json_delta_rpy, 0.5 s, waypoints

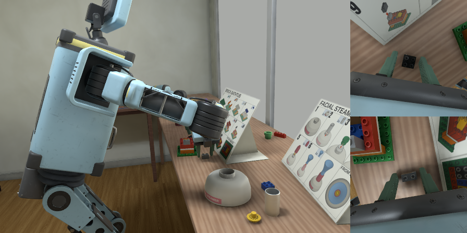R 477 -120 24, 13 35 -93, 94 -33 1, 47. L 575 167 41, 14 -35 -93, -92 -39 0, 47. Base. Camera -101 -1084 478, 41 88 -24, 90 -43 -7

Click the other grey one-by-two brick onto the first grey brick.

{"right": {"position": {"x": 0.0, "y": -0.1, "z": 1.0}, "grip": 0.00}, "left": {"position": {"x": 0.0, "y": 0.1, "z": 0.2}}, "base": {"forward": 0.2, "left": -0.1, "turn_left": 0.0}}
